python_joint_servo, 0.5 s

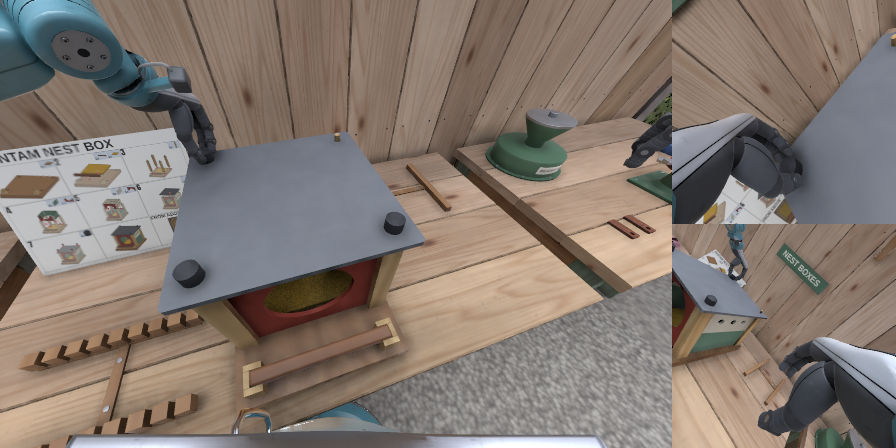R joints 69 113 -40 118 133 -59 -26, 356 -396 369, 21 15 -97, 79 55 26, 65, tips 15 7 124, 23 87 125, 6 87 125. L joints 117 54 -94 106 75 -79 60, 537 254 299, -1 -3 -100, -100 -9 2, 22, tips 15 -26 124, 24 -62 125, 6 -63 125. Torso joints 327. Base. Head 0 48. Camera 140 0 531, 67 0 -74, 0 -100 0
right.servo_j([1.212, 1.981, -0.703, 2.056, 2.315, -1.022, -0.451])
right.gripper.move(0.065)
right.move_thumb(0.015, 0.007, 0.124)
right.move_index(0.023, 0.087, 0.125)
right.move_middle(0.006, 0.087, 0.125)
left.servo_j([2.036, 0.944, -1.633, 1.859, 1.311, -1.372, 1.043])
left.gripper.move(0.022)
left.move_thumb(0.015, -0.026, 0.124)
left.move_index(0.024, -0.062, 0.125)
left.move_middle(0.006, -0.063, 0.125)
torso.move(0.327)
base.move(0.000, 0.000, 0.000)
head.move(0.001, 0.838)

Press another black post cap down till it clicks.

right.servo_j([1.214, 1.982, -0.705, 2.057, 2.316, -1.021, -0.452])
right.gripper.move(0.064)
right.move_middle(0.006, 0.086, 0.125)
left.servo_j([2.039, 0.941, -1.628, 1.855, 1.314, -1.377, 1.042])
left.gripper.move(0.006)
left.move_thumb(0.017, -0.046, 0.119)
left.move_index(0.022, -0.052, 0.122)
left.move_middle(0.006, -0.052, 0.121)
